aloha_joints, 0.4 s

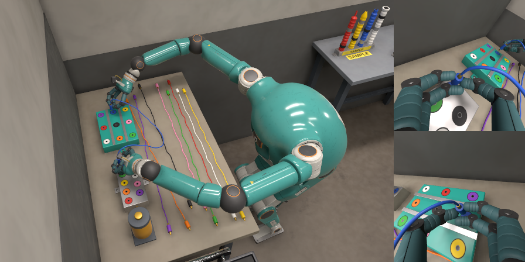R joints 110 92 -81 78 129 -35 69, 723 -394 83, 70 40 -59, 36 -91 -19, 0, tips 0 -10 131, 12 14 132, -12 -1 126. L joints 121 42 -79 63 -64 31 -94, 748 -83 85, 43 -75 -50, -72 -62 31, 0, tips 0 9 130, 12 -13 132, -12 0 126. Torso joints 294. Base. Camera 708 741 1162, -22 -61 -76, -94 33 0
[2.111, 0.735, -1.385, 1.096, -1.110, 0.534, -1.647, 0.00, 0.000, 0.009, 0.130, 0.012, -0.013, 0.132, -0.012, 0.000, 0.126, 1.927, 1.611, -1.417, 1.355, 2.250, -0.612, 1.213, 0.00, 0.000, -0.010, 0.131, 0.012, 0.014, 0.132, -0.012, -0.001, 0.126, 0.294, 0.000, 0.000, 0.000]

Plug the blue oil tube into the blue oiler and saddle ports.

[2.112, 0.735, -1.385, 1.096, -1.110, 0.534, -1.646, 0.00, 0.000, 0.000, 0.125, 0.012, 0.007, 0.118, -0.012, 0.001, 0.126, 1.927, 1.611, -1.417, 1.355, 2.250, -0.612, 1.213, 0.00, 0.000, 0.003, 0.122, 0.012, -0.002, 0.125, -0.012, -0.003, 0.126, 0.294, 0.000, 0.000, 0.000]
